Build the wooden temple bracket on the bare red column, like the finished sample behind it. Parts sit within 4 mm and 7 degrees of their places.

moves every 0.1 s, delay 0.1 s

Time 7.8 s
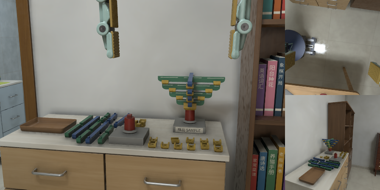C511 R510505364500600500598500481176e406365356

hold
R499499504
R498499511
R497498522
R496497533
R494495543
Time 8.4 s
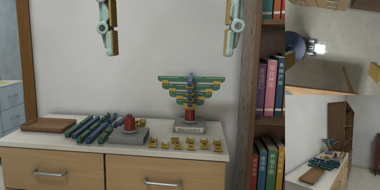C511 R509504372500600500598500481176e405364359

R493494551
R492494555
R492495556
R492495555502499500500
R493496556
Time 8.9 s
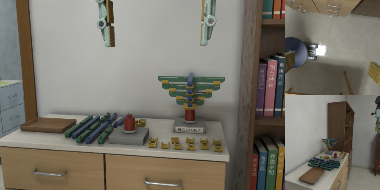C511 R505501398500600498598499481176e403364368

R492496556
R492497556
R492497556
R493497557
R493497556502499501500
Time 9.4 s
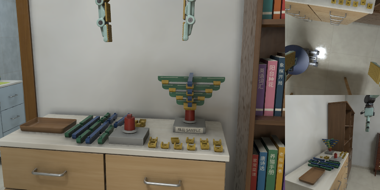C511 R500499429501600498598499481176e403366379

R492497556
R492498557
R492499556
R493499556
R493499556
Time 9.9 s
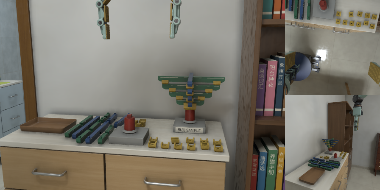C511 R495497463500600498598500482176e406372397

R493500551
R494500545502499500500
R496500534
R498500523
R499501512
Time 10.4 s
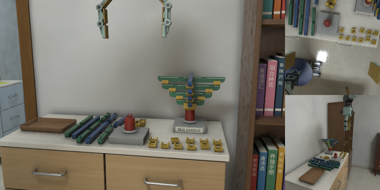C511 R491497483500600498599500483176e408376408

hold
R500500501
hold
R501500500501500500460
R500499503500500500460
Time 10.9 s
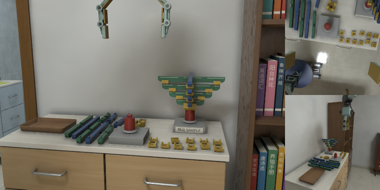C511 R491497485500600500599500483176e409377409

R500498507500501500460
R500504515500502500460
R500515522500503500460
R500526529500503500460
R500533533500504500460
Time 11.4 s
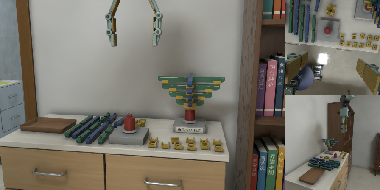C511 R491503495500600499598500479111e412382416

R500537533501505500460
R501539533501505499471
R500539532501505499500
R499539532502504499500
R500540531502504499500
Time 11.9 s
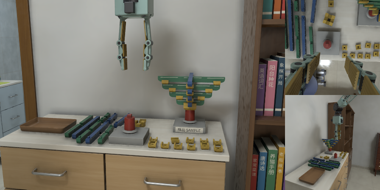C511 R491521511499600498596500471068e417392429

R500540531502505499500
R500542531502505500500
R501542530502504499500
R501542529502504499500
R500542528502505499500
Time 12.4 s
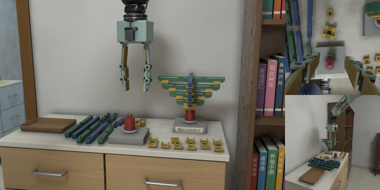C511 R491543527499600499593500463068e423406444

R500543526502505499500
R500544525502505499500
R500541522502504499500
R500537517501503499500
R500528511502503499500
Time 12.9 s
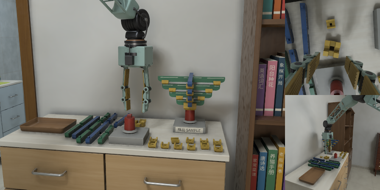C511 R491566540500600499589500455068e428423458

R501520506
R501511501501501500500
hold
hold
hold
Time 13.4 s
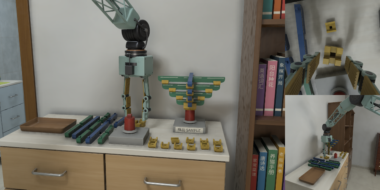C511 R491574543500600500588500453068e430430462

R500501500
R499509500
R499515499501500499500
R500519499
R500517500
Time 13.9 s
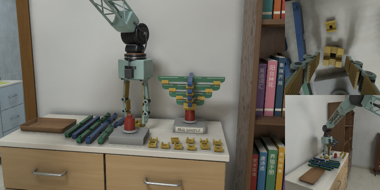C511 R491578543500600501588500453068e430430462

R500513500
R500508500
hold
hold
R500500500500500500460
R500500500500500500460
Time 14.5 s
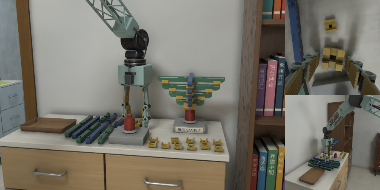C511 R491583543501600501588500453068e431433463

R500500500500500500460
R500500500500500500460
R500500500500500500460
R500500500500500500490
R500499500500500500490
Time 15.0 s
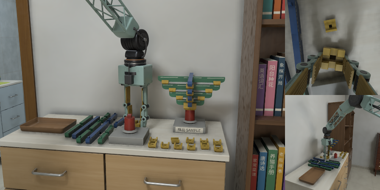C511 R491583543501600501588500453051e431433463

R500494500500500500490
R500487500
R499477499499498501500
R499470496499496501500
R498463489500494500500
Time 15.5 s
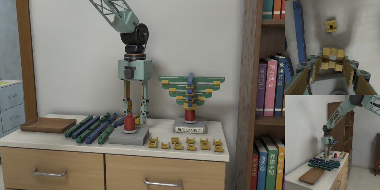C511 R490576542500600501589500455051e430430462

R497460480500492500500
R495462472499491501500
R494468466499491501500
R492475461499491501500
R491481459498491501500
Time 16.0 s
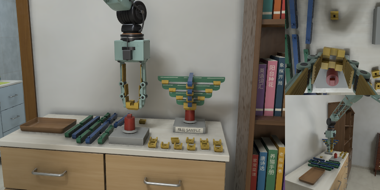C511 R488556526501600502596500471051e424409446

R493490462498492501500
R494498467498494501500
R496505478498495501500
R498509489
R499508496
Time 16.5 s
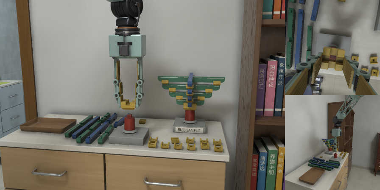C511 R485554512500600502598500481051e422401438

R500503499499499500500
hold
hold
R500505501
R500509501501501500500
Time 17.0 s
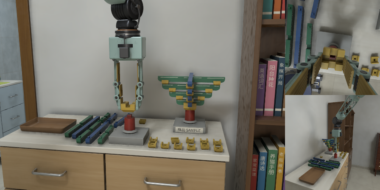C511 R485556511500600501598500482051e422401439

R500510500
R500507499
R500507500
R500508501
R500506500
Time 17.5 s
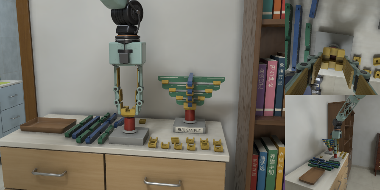C511 R485560512500600501598500481051e424403440

R500503500
hold
R500501500
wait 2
R500500500500500500511
hold
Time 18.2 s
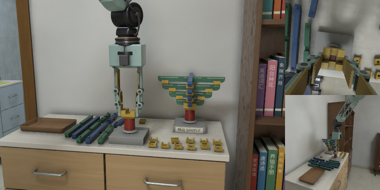C511 R485562512500600501598500481051e424404440

hold
hold
R500499500
R500493500
R500485501
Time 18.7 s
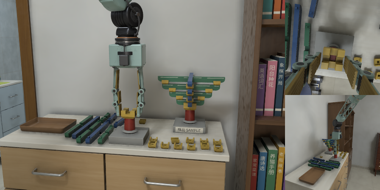C511 R485562512500600501598500481062e424404440

R498476503
R495471508
R486476522
R477488535500500500460
R473503544499500500460
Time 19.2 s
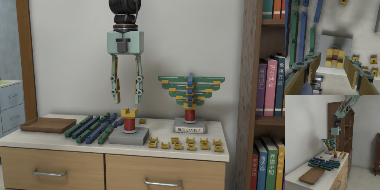C511 R482550516500600502598500481062e419400439

R472511544499500500460
R473517544500500500470
R473519542
R475521541
R475523540
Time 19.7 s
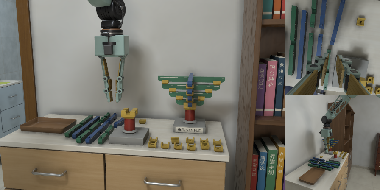C511 R466556541501600500598499481021e411411458

R476525539
R477527538
R480527532501499501500
R484525525
R490520516
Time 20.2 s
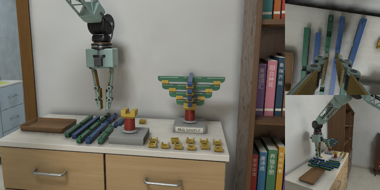C511 R454568559500600499598499482021e408423470

R495515509
hold
R500502500
hold
hold
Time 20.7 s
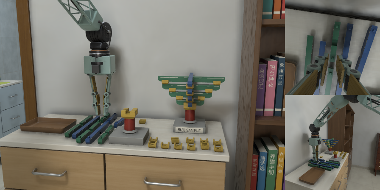C511 R451575564500600500598500482021e407428474

R500508500
R500515500
R501519500
R501516500
R500510500
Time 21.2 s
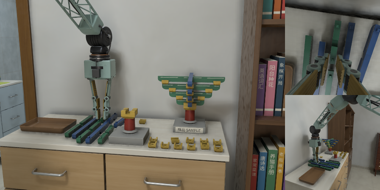C511 R451580564500600500598500482021e408431476

R500506500
R500502500
hold
R500502500500500499479
hold
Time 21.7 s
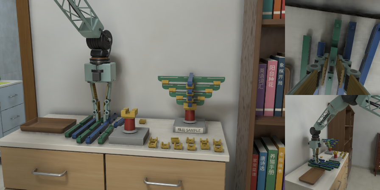C511 R452583564500600500598500482021e409432476

hold
R500502500500500500500
hold
hold
R500501500
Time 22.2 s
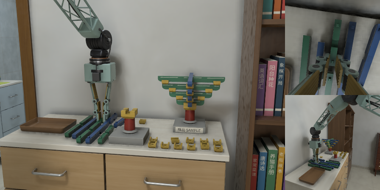C511 R452583564500600501598500482015e408432476

R500495500
R500488500500501500500
R500480499500504500500
R500477498500508500500
R502476495500513500500
R504477491499516501500
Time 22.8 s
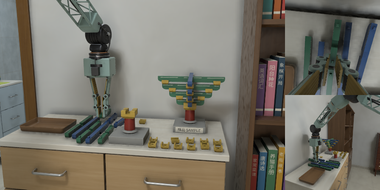C511 R452574563501600501596500473015e407425472

R506478487499517501500
R507480484499518501500
R508482483500518500500
R509483482500518500500
R509485480499518500500
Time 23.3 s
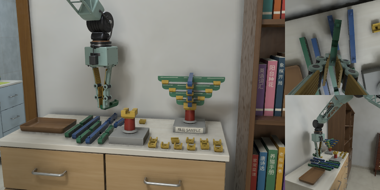C511 R455564557500600501584500446015e408418466

R509485480499517501500
R509487479499517501500
R510487479499518500500
R510489478499518500500
R510490478499517500500
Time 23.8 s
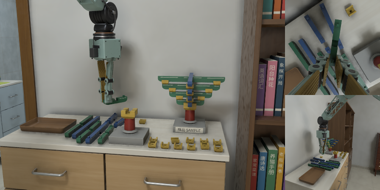C511 R460556545500600501561501421015e409410458

R510490477499517501500
R510491477499518500500
R511492477499518500500
R510492478499518500500
R510493477499517500500
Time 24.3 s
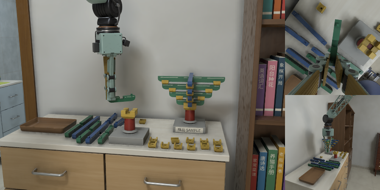C511 R466551533500600501531501405015e411403449

R511494476499517500500
R511496476499518501500
R510499477499518501500
R510501480499515500500
R507503483499512500500
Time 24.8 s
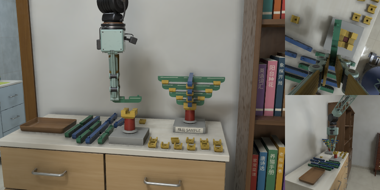C511 R472549520500600501497501400015e414398441

R505506490499509500500
R503506495499506499500
R501504499
R499501500500501500500
R499500500
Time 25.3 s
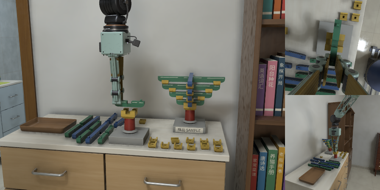C511 R474551515500600500482500402015e415398439

hold
R500501500
R500504500500500499500
R501508500
R500509500500500499500
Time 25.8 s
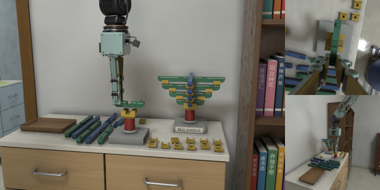C511 R474552515500600500481500402015e415398440

R500508500
R500507500
R501508500
R500506500
R500503500
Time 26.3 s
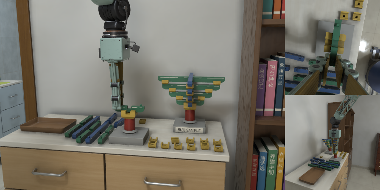C511 R474557515501600500481501402015e416400441

R500501500
hold
hold
R500501500500500500511
hold
hold
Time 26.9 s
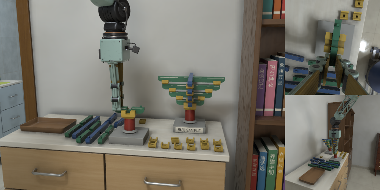C511 R474557515501600500481501402015e416400441

hold
R500498500
R500492500
R500486500500499500500
R499481501500495500500
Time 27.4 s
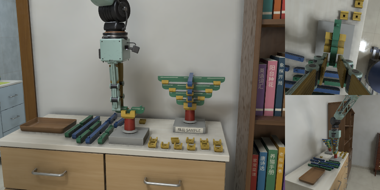C511 R474556515501600500481501402026e416399441

R499480504500490500500
R497482511500486500500
R495486517500484500506
R494493522499483500500
R493497524499482500500
